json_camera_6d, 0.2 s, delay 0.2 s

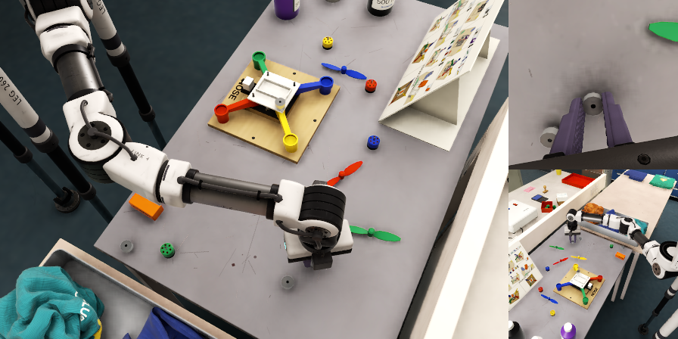R 116 170 896, 7 49 87, 99 -16 1, 21. Base. Camera 896, -7 -49 -87
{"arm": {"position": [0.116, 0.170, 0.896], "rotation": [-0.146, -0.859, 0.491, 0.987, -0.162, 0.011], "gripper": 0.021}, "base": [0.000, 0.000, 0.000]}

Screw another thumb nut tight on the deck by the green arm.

{"arm": {"position": [0.112, 0.151, 0.880], "rotation": [-0.192, -0.851, 0.489, 0.979, -0.201, 0.034], "gripper": 0.000}, "base": [0.000, 0.000, 0.000]}
